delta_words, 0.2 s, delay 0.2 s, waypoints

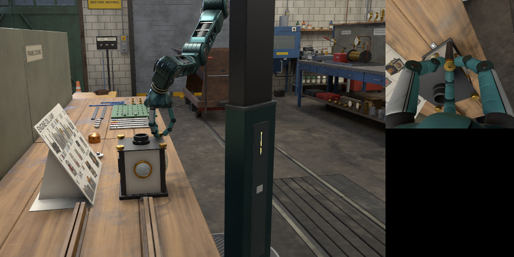R -123 331 1334, 0 100 1, 59 1 -80, 21, tips 0 -19 152, 16 9 152, -16 9 152. Base. Camera 517, 0 23 97, 100 1 0

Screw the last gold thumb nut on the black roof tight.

R left 1 up 1 tipnear 1 ccw 35 open 5t500497500i502501500m498501500 B500500501
